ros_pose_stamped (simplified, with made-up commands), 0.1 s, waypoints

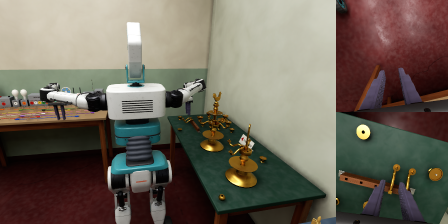R 545 -495 120, 0 -7 -100, 100 10 -1, 32. L 494 580 155, 8 -2 -100, 14 99 -1, 32. Base. Camera -1077 48 741, 92 -20 -34, -20 -98 2
right_pose: {position: {x: 0.5453, y: -0.4948, z: 0.1196}, orientation: {x: 0.671, y: 0.740, z: -0.027, w: 0.024}}
right_gripper: {position: 0.0323}
left_pose: {position: {x: 0.4945, y: 0.5795, z: 0.1548}, orientation: {x: 0.072, y: 0.997, z: -0.006, w: 0.041}}
left_gripper: {position: 0.0321}
base: {forward: 0.0000, left: 0.0000, turn_left: 0.000}

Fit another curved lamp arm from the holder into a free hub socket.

right_pose: {position: {x: 0.5508, y: -0.5112, z: 0.0972}, orientation: {x: 0.709, y: 0.704, z: -0.029, w: 0.029}}
left_pose: {position: {x: 0.5022, y: 0.6029, z: 0.1466}, orientation: {x: 0.007, y: 0.999, z: 0.000, w: 0.046}}
base: {forward: 0.0004, left: 0.0000, turn_left: 0.001}
